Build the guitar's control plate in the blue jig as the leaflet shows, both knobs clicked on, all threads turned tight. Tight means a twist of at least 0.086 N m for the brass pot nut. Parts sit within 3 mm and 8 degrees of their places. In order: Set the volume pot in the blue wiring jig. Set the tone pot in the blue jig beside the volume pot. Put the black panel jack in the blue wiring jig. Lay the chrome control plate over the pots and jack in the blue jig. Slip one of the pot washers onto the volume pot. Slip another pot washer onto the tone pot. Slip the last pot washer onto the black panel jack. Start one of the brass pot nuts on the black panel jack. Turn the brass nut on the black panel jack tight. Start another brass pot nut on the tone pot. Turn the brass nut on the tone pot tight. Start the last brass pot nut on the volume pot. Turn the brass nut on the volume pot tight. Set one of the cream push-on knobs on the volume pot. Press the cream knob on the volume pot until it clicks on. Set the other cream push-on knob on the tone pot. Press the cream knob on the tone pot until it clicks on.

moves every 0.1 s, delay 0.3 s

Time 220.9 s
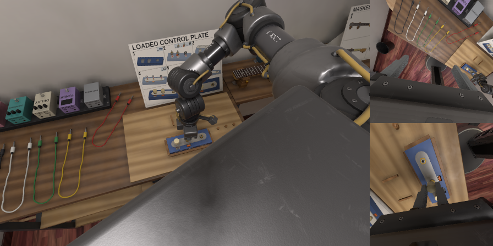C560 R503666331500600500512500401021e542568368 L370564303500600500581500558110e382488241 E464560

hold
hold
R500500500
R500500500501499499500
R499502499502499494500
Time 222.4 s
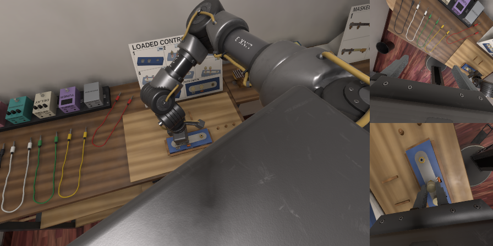C560 R501670330523597507513504401021e517568363 L370564303500600500581500558110e382488241 E464560

R502500500497500510500e532503509
R502500500497500512500
R501501500497500512500
R501501500497500510500
R500501500498500507500
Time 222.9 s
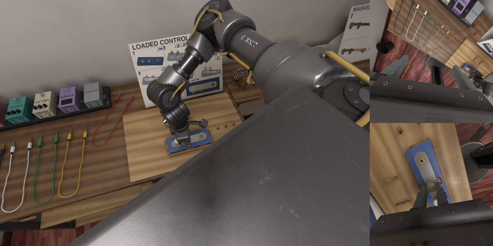C560 R502670330514599504513502401021e529569366 L370564303500600500581500558110e382488241 E464560

R500501500499500504500
hold
hold
R499500499
hold
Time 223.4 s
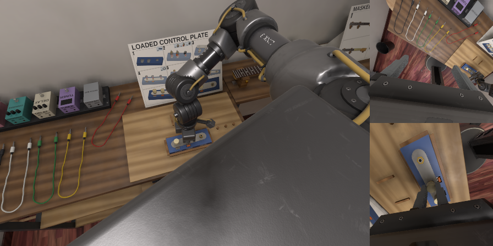C560 R502670330500600500512500401021e539570368 L370564303500600500581500558110e381488241 E464560

R500500500
hold
R500503500
R500505500500500500510
R500503500500500500509
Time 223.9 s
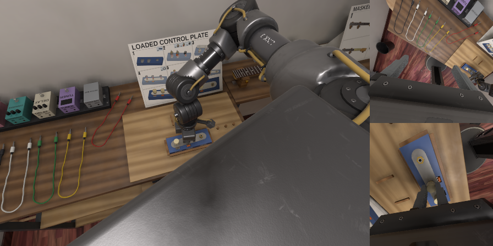C560 R502670330500600500512500401021e539570368 L370564303500600500581500558110e381488241 E464560

hold
hold
hold
R500496500
R501492500
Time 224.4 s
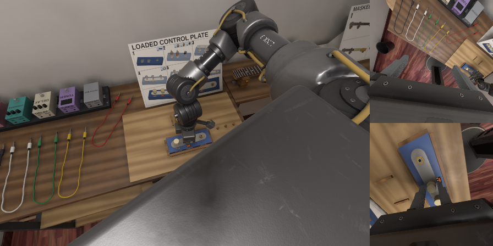C560 R502672330500600500512500401030e539571367 L370564303500600500581500558110e381488241 E464560

R501490500
R500491500
hold
hold
hold
R500500500500500500477
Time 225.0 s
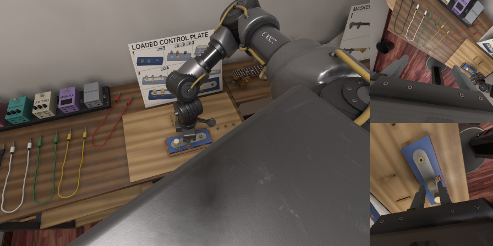C560 R502668330500600500512500401030e539568368 L370564303500600500581500558110e381488241 E464560

hold
hold
hold
hold
hold
R500501500
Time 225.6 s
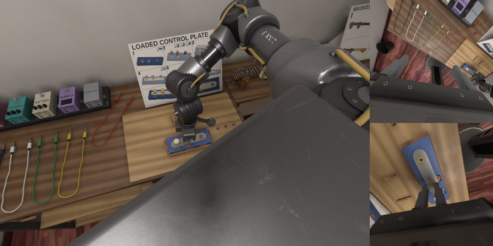C560 R502668330500600500512500401005e539568368 L370564303500600500581500558110e381488241 E464560

R500504500
R500507500
R501508499
R501511499
R501514500
R501515499
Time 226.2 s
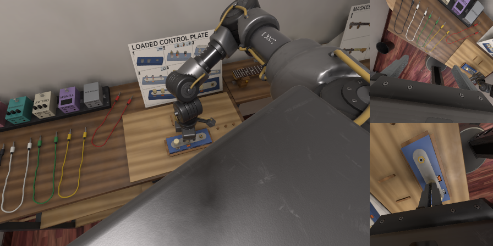C560 R502669330500600500512500401005e539569368 L370564303500600500581500558110e381488241 E464560

hold
hold
R501508499
R501500499499500500540
R501488500499500500540
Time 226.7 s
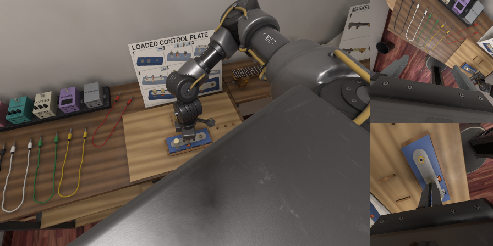C560 R501669331500600501512501401005e539569369 L370564304500600500581500558110e381489242 E464560

R500473500499500500540
R499461499500500500540
R500458498500500500527
R500468499
R500480501
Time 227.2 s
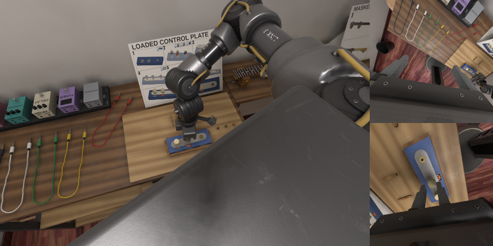C560 R502661330500600500512500401040e539562369 L370563303500600500581500558110e382488241 E464560

R500491501
hold
R500500500
hold
hold
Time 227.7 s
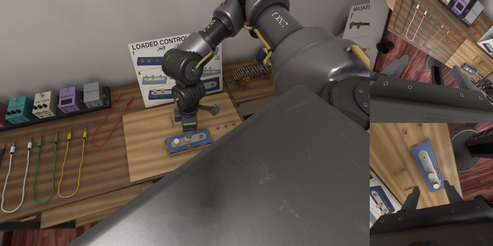C560 R502649330499600500512500401060e539554370 L370563303500600500581500558110e382488241 E464560

hold
R500500500
hold
R500501499500500500474
R495508498e490502498
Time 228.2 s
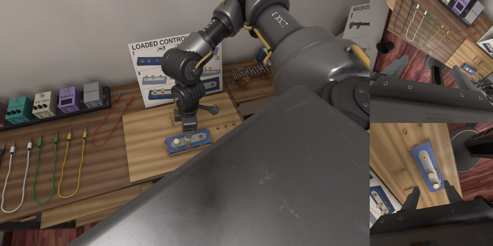C560 R502649330500600500512500401060e539554370 L370564303500600500581500558110e381488241 E464560

R489516496e485510497
R482526494
R478533493
R479537493
R484534494
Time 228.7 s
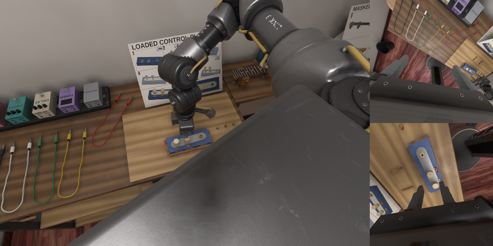C560 R498654329500600500512500401034e536556370 L370563303500600500581500558110e381488241 E464560

R491527496
R497517499
R500508500
hold
hold
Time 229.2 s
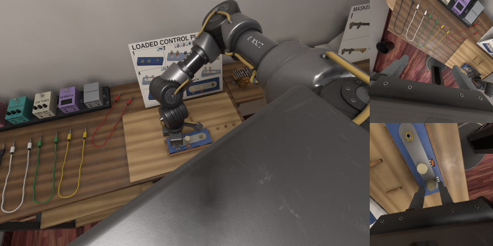C560 R490671326500600500512500401034e527571365 L370564303500600500581500558110e382488241 E464560

R500500500500500500466
hold
hold
hold
hold
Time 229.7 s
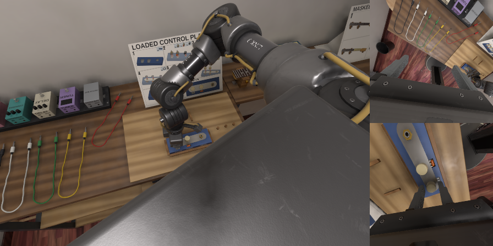C560 R490672326500600500512500401030e527572365 L370564303500600500581500558110e381488241 E464560

hold
R500500501
R500500502
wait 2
R501500501501500500510
hold
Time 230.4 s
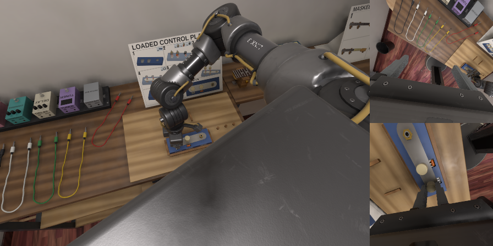C560 R490672327500600500512500401021e527572365 L370564303500600500581500558110e381488241 E464560

hold
hold
R500500500
hold
hold
